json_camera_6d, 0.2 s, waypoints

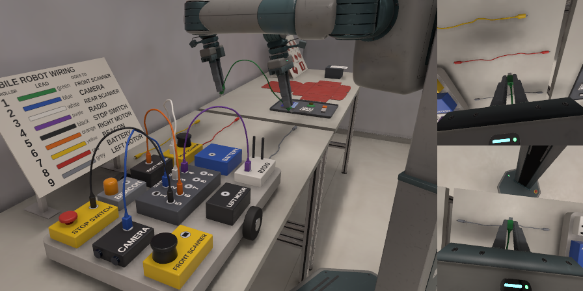R 252 -153 1286, 23 94 27, -48 34 -81, 16. L 8 -236 1450, 22 93 29, 41 -36 84, 16. Base. Camera 542, 0 -92 -39
{"right": {"position": [0.252, -0.153, 1.286], "rotation": [0.849, -0.055, -0.526, -0.478, 0.345, -0.808], "gripper": 0.016}, "left": {"position": [0.008, -0.236, 1.450], "rotation": [-0.882, 0.068, 0.467, 0.415, -0.358, 0.836], "gripper": 0.016}, "base": [0.000, 0.000, 0.000]}

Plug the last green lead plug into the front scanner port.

{"right": {"position": [0.231, -0.193, 1.256], "rotation": [0.881, 0.135, -0.454, -0.471, 0.344, -0.812], "gripper": 0.000}, "left": {"position": [0.021, -0.273, 1.417], "rotation": [-0.861, 0.132, 0.491, 0.423, -0.352, 0.835], "gripper": 0.000}, "base": [0.000, 0.000, 0.000]}
